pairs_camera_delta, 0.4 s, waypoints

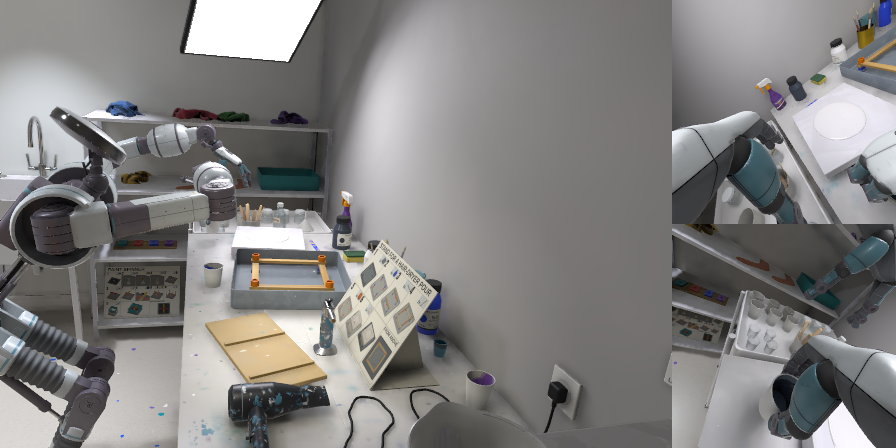R -543 -26 2304, -7 96 27, 21 -25 94, 56, tips 21 19 154, 30 95 155, 6 95 155. L -485 -188 2426, -8 96 28, -99 -4 -13, 119, tips 21 14 152, 30 -130 154, 6 -130 154. Base. Camera 1560, 8 -96 -27

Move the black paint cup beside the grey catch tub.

R: position x=+17 y=-54 z=-71 rotation rx=+0.0 ry=+0.0 rz=+0.0 grip=-16 thumb thumb_x=+0 thumb_y=+4 thumb_z=+0 index index_x=+0 index_y=-3 index_z=+0 middle middle_x=+0 middle_y=-2 middle_z=+0 | L: position x=-1 y=+0 z=+0 index index_x=+0 index_y=+0 index_z=+0 middle middle_x=+0 middle_y=+0 middle_z=+0 | base forward=+0 left=+0 turn_left=+0.0
